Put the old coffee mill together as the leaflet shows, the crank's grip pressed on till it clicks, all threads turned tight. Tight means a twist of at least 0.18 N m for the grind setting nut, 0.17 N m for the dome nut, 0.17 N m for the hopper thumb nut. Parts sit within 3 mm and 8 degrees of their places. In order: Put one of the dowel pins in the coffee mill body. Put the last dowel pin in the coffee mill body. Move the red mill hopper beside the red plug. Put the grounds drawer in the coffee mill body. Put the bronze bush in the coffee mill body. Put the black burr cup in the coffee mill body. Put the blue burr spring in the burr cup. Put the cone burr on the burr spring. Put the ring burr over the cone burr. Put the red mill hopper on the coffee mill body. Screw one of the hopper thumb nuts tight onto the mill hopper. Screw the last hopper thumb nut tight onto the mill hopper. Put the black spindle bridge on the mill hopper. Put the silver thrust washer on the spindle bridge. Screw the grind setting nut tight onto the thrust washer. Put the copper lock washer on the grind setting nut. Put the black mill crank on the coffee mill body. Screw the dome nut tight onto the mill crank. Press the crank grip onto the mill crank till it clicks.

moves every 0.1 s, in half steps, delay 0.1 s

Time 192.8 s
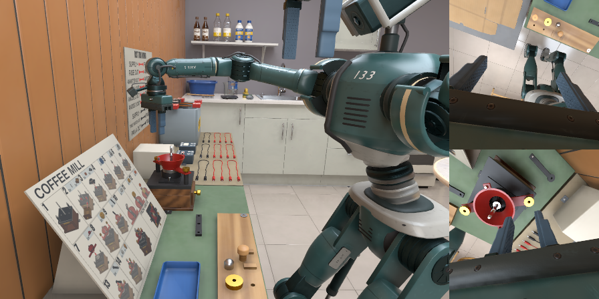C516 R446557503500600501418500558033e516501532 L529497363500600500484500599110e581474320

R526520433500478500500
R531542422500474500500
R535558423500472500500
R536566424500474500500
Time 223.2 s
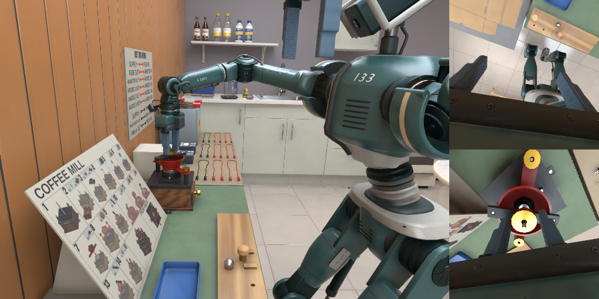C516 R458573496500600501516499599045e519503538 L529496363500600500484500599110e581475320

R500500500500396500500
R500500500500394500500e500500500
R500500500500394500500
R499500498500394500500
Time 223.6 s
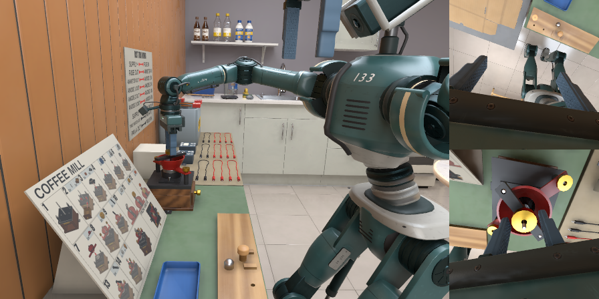C516 R458573496500600501433499574045e519504538 L529497363500600500484500599110e581475320

R500502500500394500500
R498500501500394500500
R501500502500394500500
R502500499500394500500e501502502
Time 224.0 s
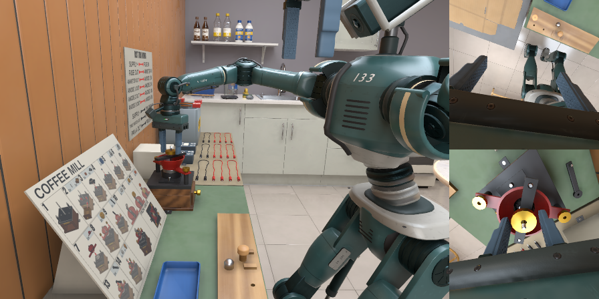C516 R458573497500600501400500503045e519506539 L529496363500600500484500599110e581475320

R500500500500394500500
R499500498500394500500
R500500500500394500500
R500500500500400500500e497500497
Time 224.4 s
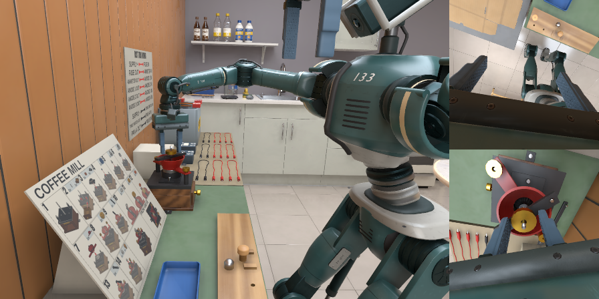C516 R458573496500600501428500430045e519508539 L529497363500600500484500599110e581474320

R500500500500438500500
R500500500500478500500
hold
R500500500500500500460
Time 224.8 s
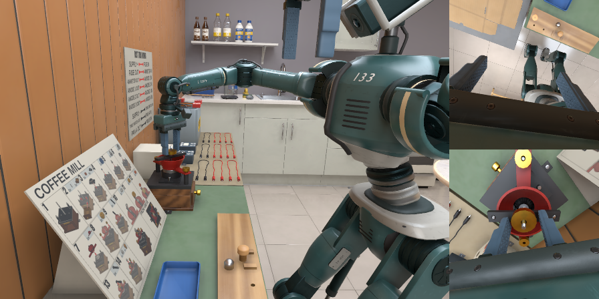C516 R458573496500600501451501413045e519507539 L529497363500600500484500599110e581474320

R500500500500500500460
R500500500500500500461
hold
hold
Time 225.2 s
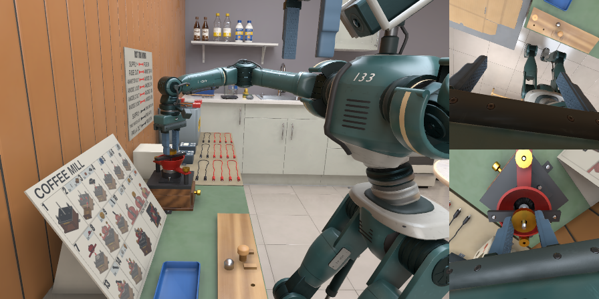C516 R458573496500600501451501413034e519507539 L529497363500600500484500599110e581474320

hold
R500500500500546500500
R500500500500590500500
R500500500500604500500
R500500500500606500500
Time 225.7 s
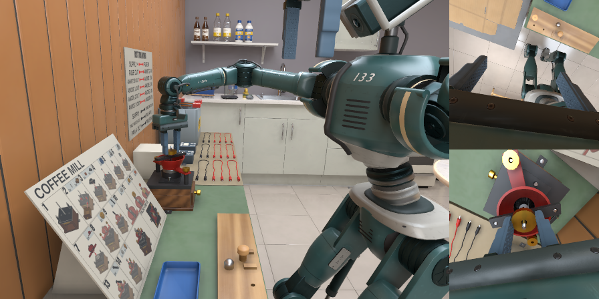C516 R458573496500600501419500441035e519507539 L529497363500600500484500599110e581474320

R500500500500608500500e502490499
R500500500500606500500
R500500500500606500500
R500500500500606500500
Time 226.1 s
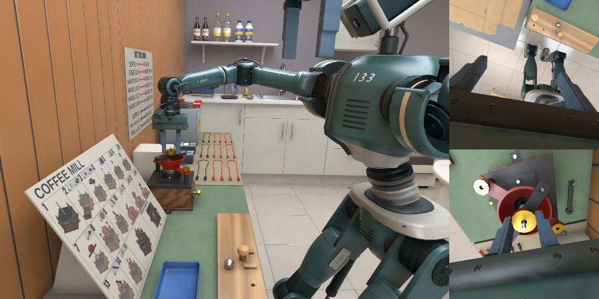C516 R458573497500600501404500528035e519506539 L529497363500600500484500599110e581474320

R500500500500606500500
R500500500500608500500e498492496
R500500500500606500500
R500500500500606500500
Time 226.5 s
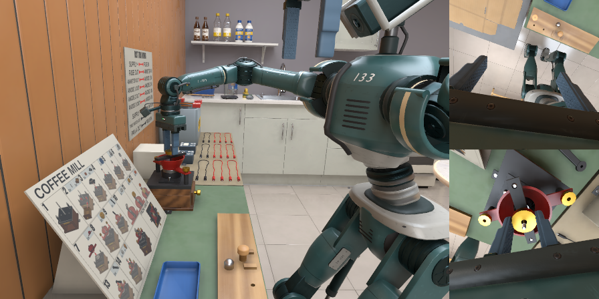C516 R458573497500600501445499584035e519504538 L529497363500600500484500599110e581475320

R500500500500606500500
R500500500500606500500e501488497
R500500500500608500500
R500500500500606500500
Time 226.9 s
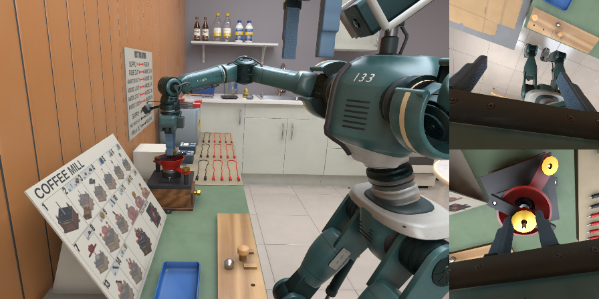C516 R458573497500600501532499595035e519503538 L529496363500600500484500599110e581474320

R500500500500606500500
R500500500500606500500
R500500500500606500500
R500500500500606500500e500484494
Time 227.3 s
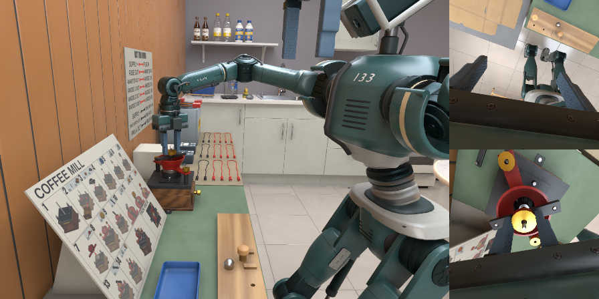C516 R458573497500600501590499543035e519502538 L529497363500600500484500599110e581474320

R500500500500606500500
R500500500500606500500
R500500500500606500500
R500500500500600500510
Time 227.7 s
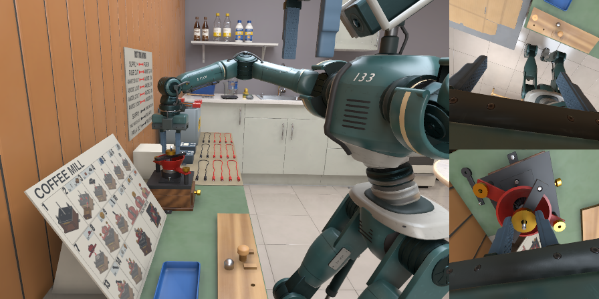C516 R458573497500600501594500465035e519499536 L529497363500600500484500599110e581474320

R500500500500562500500
R500500500500522500500
hold
R500500500500492500500
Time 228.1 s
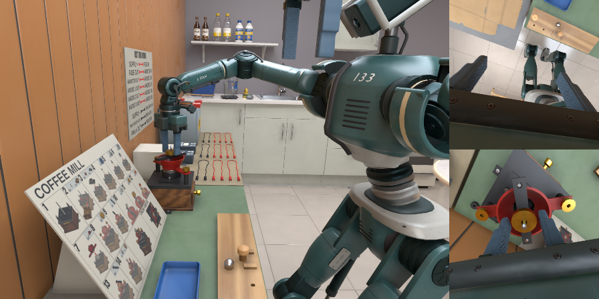C516 R458573497500600501580500440045e519499536 L529497363500600500484500599110e581474320

R500500500500456500500
R500500500500416500500
R500500500500398500500
R500500500500394500500
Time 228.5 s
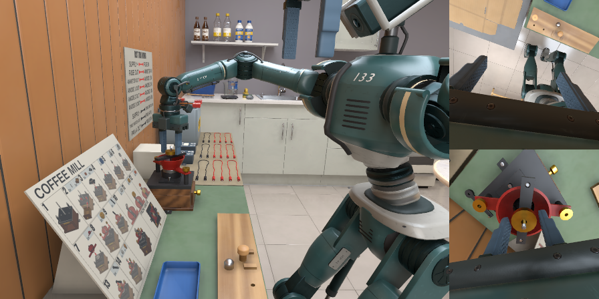C516 R458573496500600501598500479045e519501537 L529497363500600500484500599110e581474320

R500500500500392500500e501502502
R500500500500392500500
R500500500501394502500
R500500500500394500500
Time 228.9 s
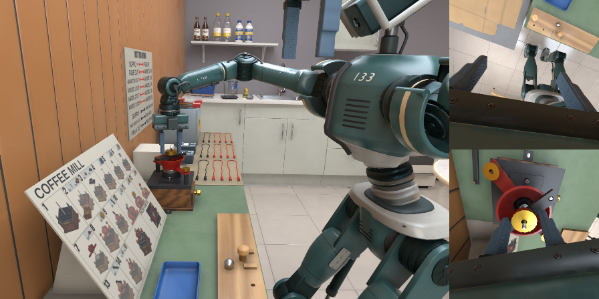C516 R458573496500600501577499564045e519502538 L529497363500600500484500599110e581474320

R500500500500394500500
R500500500500394500500
R500500500500394500500e500502500
R500500500500394500500
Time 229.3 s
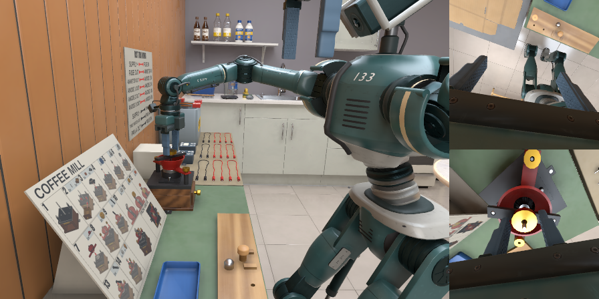C516 R458573496500600501507499600045e519504538 L529497363500600500484500599110e581474320

R498500501500394500500
R500500500500394500500
R500500500500394500500
R500500500500394500500e501504502
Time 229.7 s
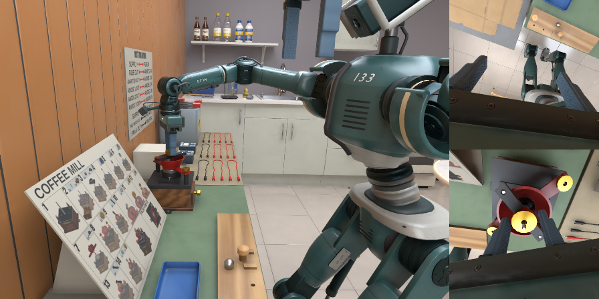C516 R458573496500600501441499581045e519505539 L529496363500600500484500599110e581475320

R500502500500392500500
R500500500500394500500
R500500500500394500500e501504502
R500500500500394500500
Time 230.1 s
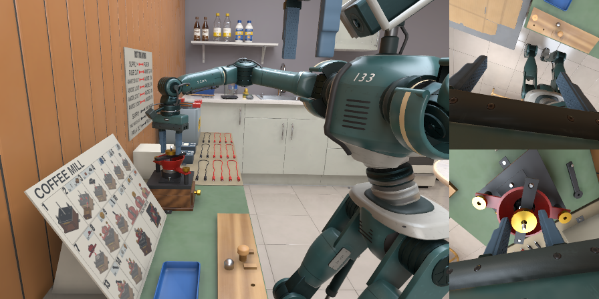C516 R458573496500600501401500513045e519506539 L529496363500600500484500599110e581474320

R500500500500394500500
R500500500500394500500e500500500
R500500500500392500500
R500500500500402500500
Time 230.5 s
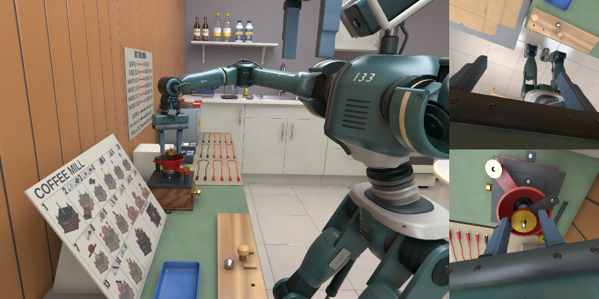C516 R458573496500600501428500430045e519507539 L529496363500600500484500599110e581474320

R500500500500438500500
R500500500
R500500500500496500500
R500500500500500500460
